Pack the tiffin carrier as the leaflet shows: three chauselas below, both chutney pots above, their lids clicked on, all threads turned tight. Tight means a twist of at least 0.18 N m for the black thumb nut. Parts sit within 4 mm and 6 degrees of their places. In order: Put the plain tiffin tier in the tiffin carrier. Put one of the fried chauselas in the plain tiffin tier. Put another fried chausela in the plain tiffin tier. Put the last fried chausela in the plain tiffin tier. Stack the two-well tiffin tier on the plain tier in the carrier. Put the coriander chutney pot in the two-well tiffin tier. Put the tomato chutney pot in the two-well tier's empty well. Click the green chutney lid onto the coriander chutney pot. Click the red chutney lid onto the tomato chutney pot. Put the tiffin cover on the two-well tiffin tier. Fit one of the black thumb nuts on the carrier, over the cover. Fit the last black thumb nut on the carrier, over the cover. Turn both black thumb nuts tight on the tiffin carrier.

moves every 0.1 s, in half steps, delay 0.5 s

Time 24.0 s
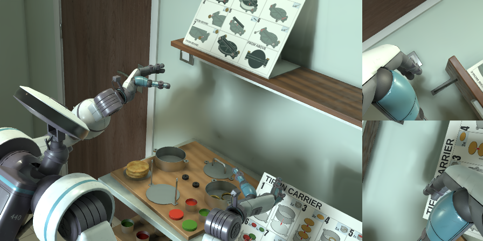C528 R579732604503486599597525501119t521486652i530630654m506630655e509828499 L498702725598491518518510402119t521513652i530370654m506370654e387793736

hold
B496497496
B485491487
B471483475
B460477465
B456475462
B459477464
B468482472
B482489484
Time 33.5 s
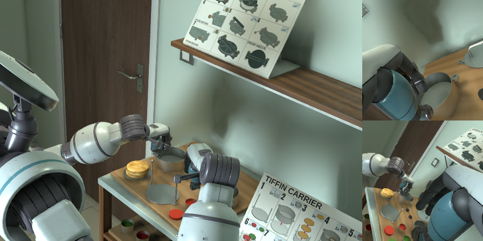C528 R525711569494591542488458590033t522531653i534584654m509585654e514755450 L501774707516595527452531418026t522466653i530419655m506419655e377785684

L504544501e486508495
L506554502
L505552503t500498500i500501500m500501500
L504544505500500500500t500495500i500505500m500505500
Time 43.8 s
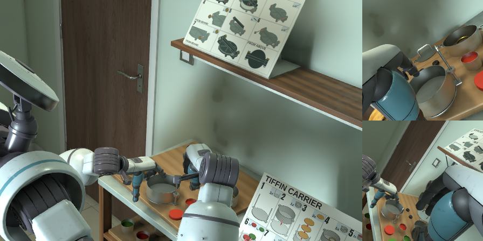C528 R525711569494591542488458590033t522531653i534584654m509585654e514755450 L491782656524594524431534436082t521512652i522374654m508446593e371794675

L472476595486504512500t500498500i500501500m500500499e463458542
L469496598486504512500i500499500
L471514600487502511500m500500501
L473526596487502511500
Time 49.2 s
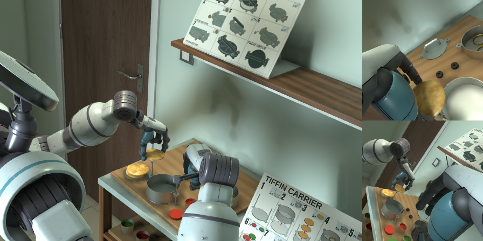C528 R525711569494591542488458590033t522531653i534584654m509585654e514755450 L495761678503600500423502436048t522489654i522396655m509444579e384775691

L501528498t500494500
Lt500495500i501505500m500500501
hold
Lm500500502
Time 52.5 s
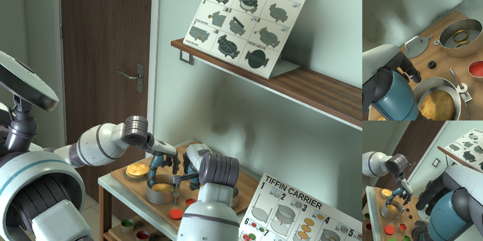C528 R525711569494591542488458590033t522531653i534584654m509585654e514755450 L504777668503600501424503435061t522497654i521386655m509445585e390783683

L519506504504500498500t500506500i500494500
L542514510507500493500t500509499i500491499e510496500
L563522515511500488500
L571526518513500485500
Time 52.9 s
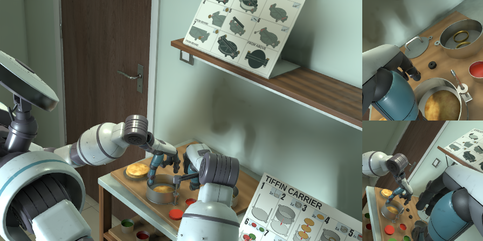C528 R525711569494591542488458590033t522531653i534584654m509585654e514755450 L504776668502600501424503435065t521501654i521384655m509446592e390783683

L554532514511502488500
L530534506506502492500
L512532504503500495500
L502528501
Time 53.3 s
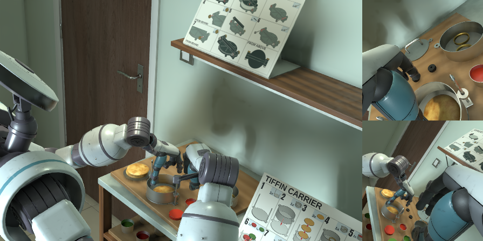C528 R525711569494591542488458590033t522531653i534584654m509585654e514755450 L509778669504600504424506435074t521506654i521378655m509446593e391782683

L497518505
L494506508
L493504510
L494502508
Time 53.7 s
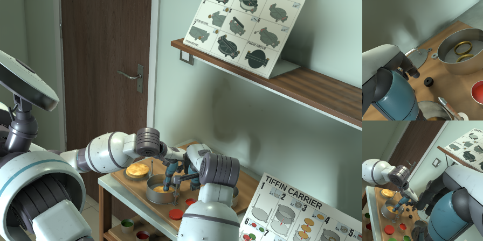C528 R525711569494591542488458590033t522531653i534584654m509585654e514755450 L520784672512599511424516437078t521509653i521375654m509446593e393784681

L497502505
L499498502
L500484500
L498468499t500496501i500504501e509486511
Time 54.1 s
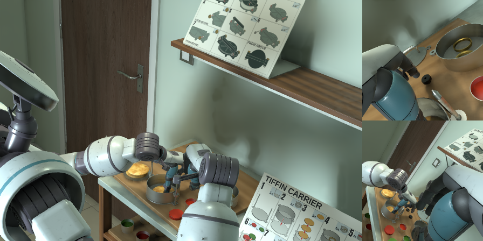C528 R525711569494591542488458590033t522531653i534584654m509585654e513755450 L520788673513599511425517437079t522510653i521375654m509446593e391785680

L491458496499500502500t500493501i500507501e511482515
L479458492497500505500
L457468482490500510500t500496500i500504500
L438478473487498515500t500497500
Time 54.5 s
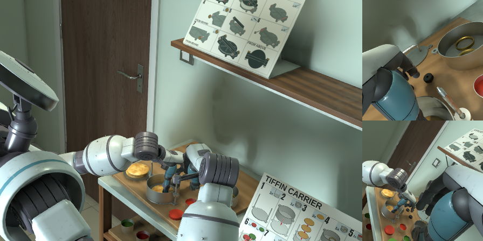C528 R525711569494591542488458590033t522531653i534584654m509585654e513756450 L519788674513599511425517437079t522510653i521375654m509446593e390785680

L441488476488498514500t500499500i500501500
L457492484492498511500t500495501i500506501m500500497
L479496492494500508500t500499500i500500499m500500501
Li500501500m500500501
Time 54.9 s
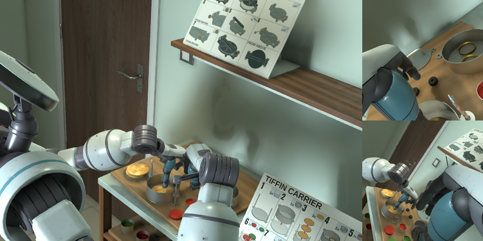C528 R525711569494591542488458590033t522531653i534584654m509585654e514756450 L517780673511599510424515436069t522504654i522382655m509446593e392782683

Lt500497500i500503500m500500499
L500502500t500501499i500498500m500500501
Lm500500501
hold
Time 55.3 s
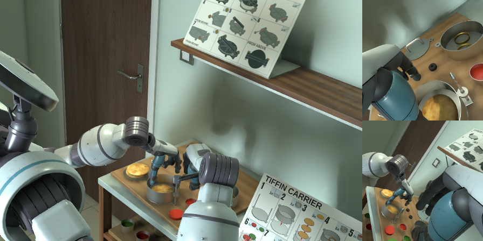C528 R525711569494591542488458590033t522531653i534584654m509585654e514756450 L505777668503600503424504435065t522501654i522384655m509446592e390783683

L492492511i500499500
L478480528e481484521
L461468548e464478531
L447464565e447476533
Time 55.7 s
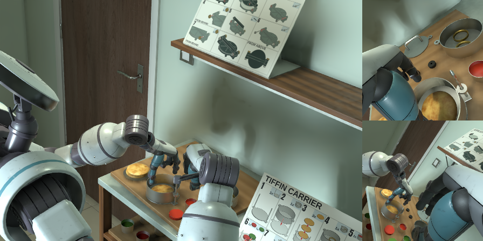C528 R525711569494591542488458590033t522531653i534584654m509585654e514755450 L504777667501600501424502435061t522498654i522387655m509446592e391782683

L437472578497500500500e431478532
L434488583e419482528
L434510583e409488521
L436524580499498502500e405490513
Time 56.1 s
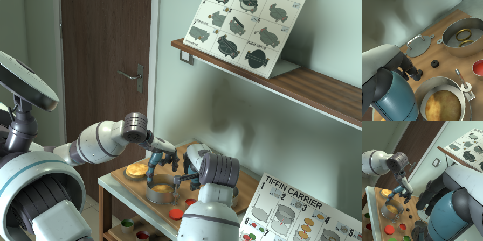C528 R525711569494591542488458590033t522531653i534584654m509585654e514756450 L502775670501600501424502435066t522501653i522383655m509446593e388781685

L448536563
L469544537
L488538516500500500500
L498518506
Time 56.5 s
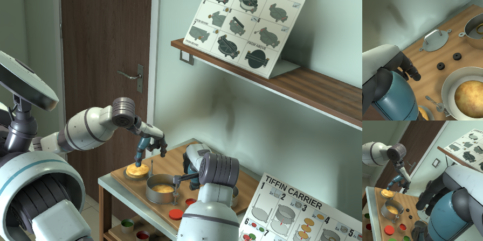C528 R525711569494591542488457590033t522531653i534584654m509585654e513756450 L489769686501600500424501435066t522501653i522383655m509446593e374776692

hold
hold
hold
L501518498500502497500
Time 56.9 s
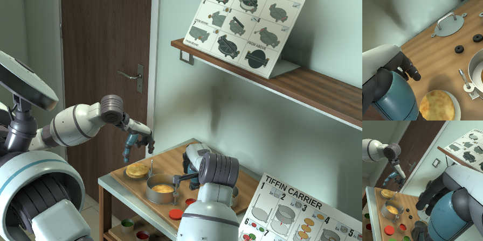C528 R524711569494591542488458590033t522531653i534584654m509585654e513756450 L478776699500600499424500435066t522501653i522383655m509446593e357776693

L501538498500504497500
L498544499
L500538500501500498500
L500536500501500498500
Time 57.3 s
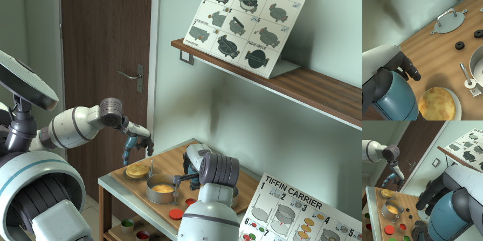C528 R525711569494591542488458590033t522531653i534584654m509585654e514756450 L478779700500600499424500435066t522501653i522383655m509446593e355776693

L500530500
L498518499
hold
hold
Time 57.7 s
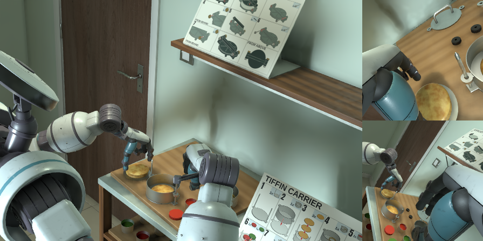C528 R525711569494591542488458590033t522531653i534584654m509585654e513756450 L478786700502600499423501436066t522501653i522383655m509446593e352778691

Lt500497500i500501500
Lt500494500i500504500
Lt500491500i500508500
Lt500494500i500510500
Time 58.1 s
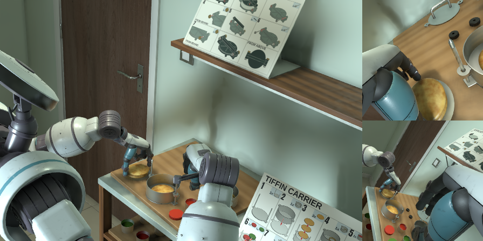C528 R525711569494591542488458590033t522531653i534584654m509585654e514755450 L478791700502600500423501436066t522501653i522383655m509446593e349780688

Lt500499500i500499500
Lt499495500i500501500m500500499
Lt500491501i501505501m500500496
Lt500490501i501509501
Li500509501m500500496
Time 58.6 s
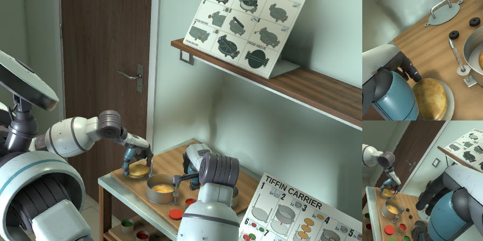C528 R525711569494591542488458590033t522531653i534584654m509585654e514755450 L478791700502600500423502436057t522495653i522388655m509446593e349780688

Lt500491500i500510500m500500496
Lm500500496
Lm500500496
Lm500500496
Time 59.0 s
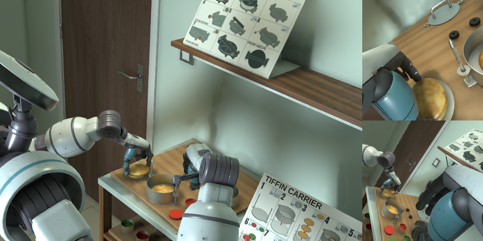C528 R525711569494591542488458590033t522531653i534584654m509585654e514755450 L478791700502600500423502436055t522493653i522388655m509446591e349780688

hold
Lt501490499i501509500m500500496
hold
hold
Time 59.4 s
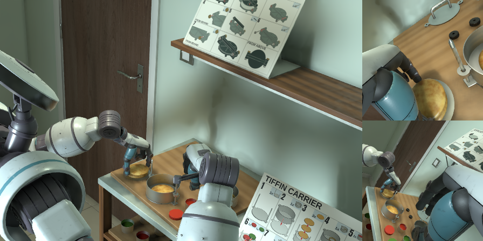C528 R525711569494591542488458590033t522531653i534584654m509585654e514755450 L478791700502600500423502436053t522491654i521390655m509445586e349780688

L501478498t500491500i501510500m500499498
L502452497
L506432495
L507422490
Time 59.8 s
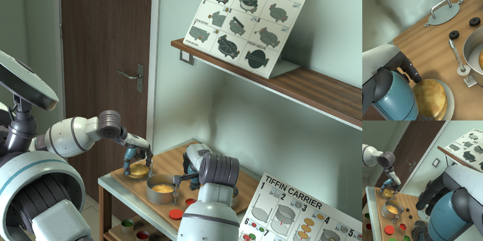C528 R525711569494591542488458590033t522531653i534584654m509585654e514755450 L478791700502600500423502436051t522490653i522391655m509445581e349780688

L513412485i500508500
L521410473t500493500i500506500e565470526
L537422455t500494500
L548442439502502501500t500496500i500504500
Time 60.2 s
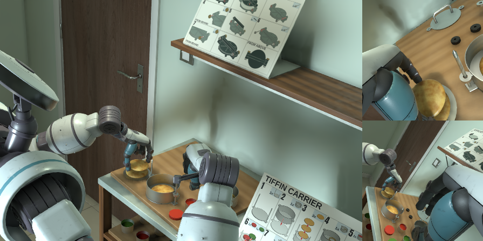C528 R525711569494591542488458590033t522531653i534584654m509585654e514755450 L478784700502600500423502436049t522489653i522393655m509444579e351779690

L559470427
L563492422t500497500i500503500m500500501
L563512422m500500502
L559530427t500494500i501506500
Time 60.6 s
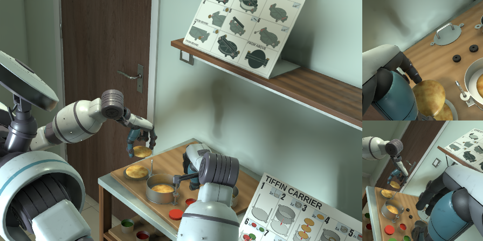C528 R525711569494591542488458590033t522531653i534584654m509585654e514755450 L482766695503600500423502436048t522488653i522393654m509444578e362774695

L545556444502500501500m500500502
L528574464
L514570480t500495500i500505500m500501502e481528482
L506554492e477518491
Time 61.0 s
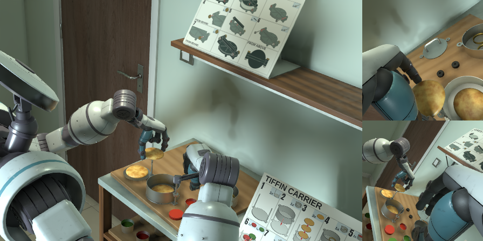C528 R525711569494591542488458590033t522531653i534584654m509585654e514755450 L494760679502600501423502437049t522488653i521393654m509444579e382773693

L501528498i500504500m500501502
L498510499t499496500m500500502
Lm500500502
Li500503500m500500502
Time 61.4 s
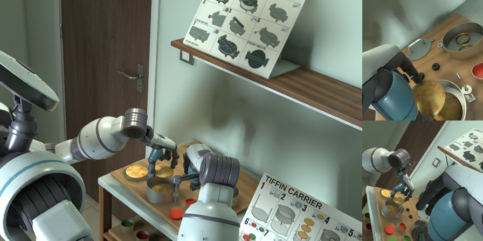C528 R525711569494591542488458590033t522531653i534584654m509585654e514755450 L503773668501600501423502437048t522488653i522394654m509444581e391779686

L502500501m500500502
L503510502t500496500
L503522502i500504501
L502528501500498500500t501496500
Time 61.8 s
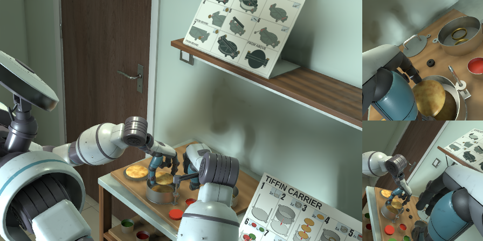C528 R525711569494591542488458590033t522531653i534584654m509585654e514755450 L503778667501600501423502437048t522488653i521393654m509445584e388781685

L500524503i501506500
L500520503t501492500i501509500m500500498
L502516501t500490500i501510500m500500496
L500510500
Lt500493500i500506500
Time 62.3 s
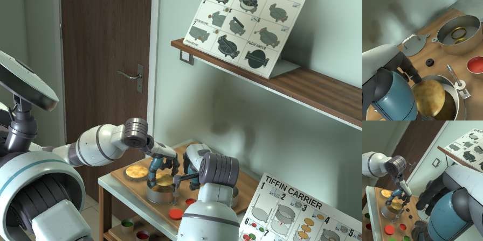C528 R525711569494591542488458590033t522531653i534584654m509585654e514755450 L504781668502600501423502437048t521488653i521393654m509445586e387782684

L500500500t500498500i500502500m500500501
Lt500501500i500499500m500500503
Lt500502500
Li500499500m500500501
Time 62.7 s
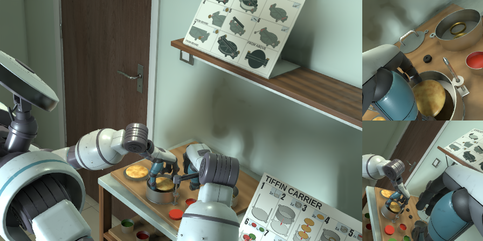C528 R525711569494591542488458590033t522531653i534584654m509585654e514755450 L504785668502600501423502436047t522488653i522394655m509445584e385784683

Lt500502500i500499500
hold
hold
hold
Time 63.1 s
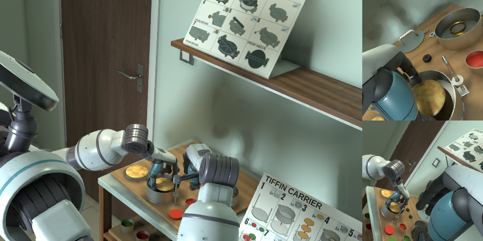C528 R525711569494591542488458590033t522531653i534584654m509585654e514755450 L504786668502600501423502436048t522488653i521393655m509446584e385784683

hold
L500498500
L500492500
L500486500
L500482500i501499500
L500478500t501499500i501500500
L498474499
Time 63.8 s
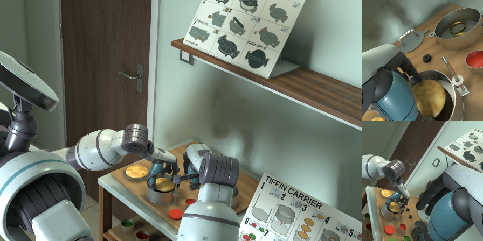C528 R525711569494591542488458590033t522531653i534584654m509585654e514755450 L504786668502600501423502436051t522490653i521392655m509446585e385784683

L500474497t500501500i500498500
L500478497t500507500i500494500m500500503
L498482499t499512500i499490500m500500506
L500490500t499508500i499494500m500500506
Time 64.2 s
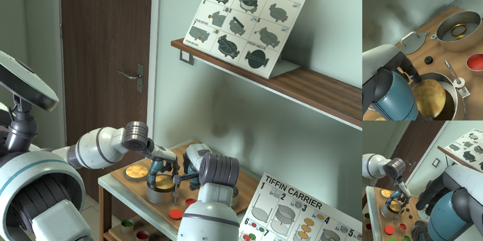C528 R525711569494591542488458590033t522531653i534584654m509585654e514755450 L504783668502600501423502436053t522491653i522391655m509446585e386783683

Li499499500m500500505
Li500502500
hold
hold
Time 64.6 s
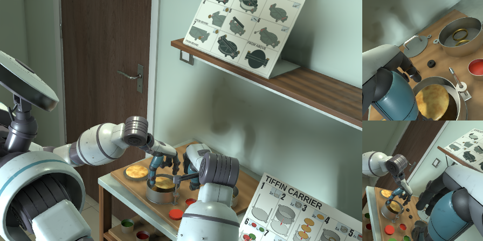C528 R525711569494591542488458590033t522531653i534584654m509585654e514755450 L504777668502600501423502436058t522495654i522386655m509446586e389782684

hold
L509502504503500495500
L521506508507500490500
L532510513510500485500
L538516515513500485500e491504499
L528524512511500488500
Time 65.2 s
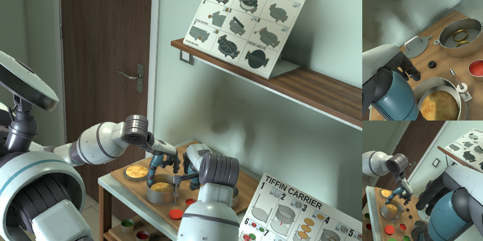C528 R525711569494591542488458590033t522531653i534584654m509585654e514755450 L504777668502600501423502436066t521501653i521383655m508446592e389781684

L514526505506500492500
L504526501
L502518501
L499516502
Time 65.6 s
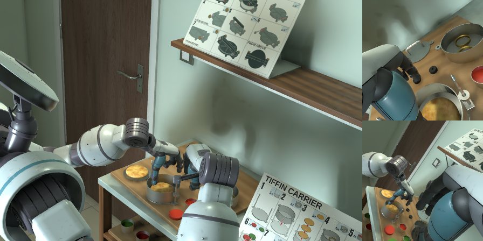C528 R525711569494591542488458590033t522531653i534584654m509585654e514755450 L508778670508599506424510436066t521501653i521383655m508446592e389782684

L499516502
L503510507
L505506513
hold
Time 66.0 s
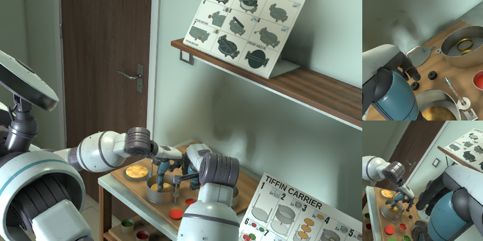C528 R525711569494591542488458590033t522531653i534584654m509585654e514756450 L513783671514598511424518437066t521501653i521383655m508446592e387784683

L501500506t500499500
L499484502
L496468499499500502500t500498500
L478462487494498508500t500499500
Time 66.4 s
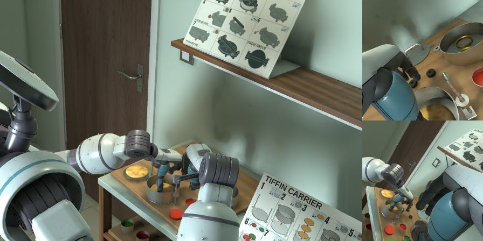C528 R525711569494591542488458590033t522531653i534584654m509585654e513755450 L513785672514598511424517437066t521501653i521383655m508446592e385785682

L460468477487498515500e516484512
L460476477487500515500t500501500
L468484482489500512500
L483494490493498510500
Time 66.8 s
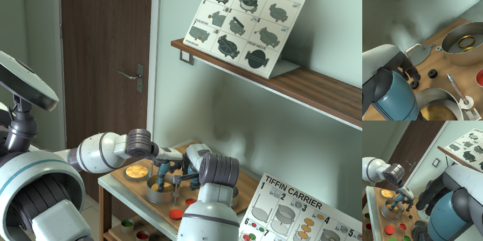C528 R525711569494591542488458590033t522531653i534584654m509585654e513756450 L513784673514598511424517437066t521501653i521383655m508446592e386784683

L495498497
hold
hold
L486484517t500499500i500502500
